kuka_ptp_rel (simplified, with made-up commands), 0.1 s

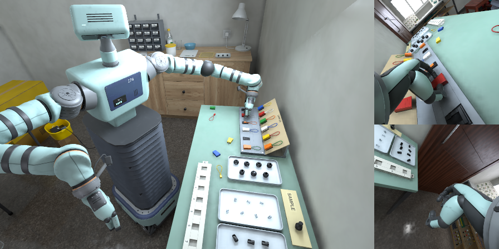R joints 66 96 -60 120 81 -69 83, 505 -359 163, 0 0 -100, 98 -17 0, 16, tips 14 19 91, 14 60 92, 5 36 62. L joints 40 69 -30 52 145 -94 -52, 493 490 17, -11 -9 -99, -50 86 -3, 8, tips 15 -24 90, 15 -52 92, 5 -37 53. Torso joints 203. Base. Camera 846 -397 688, -53 58 -62, 77 64 -6

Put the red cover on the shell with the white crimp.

R: GRIP(16.9)
L: GRIP(0.0)
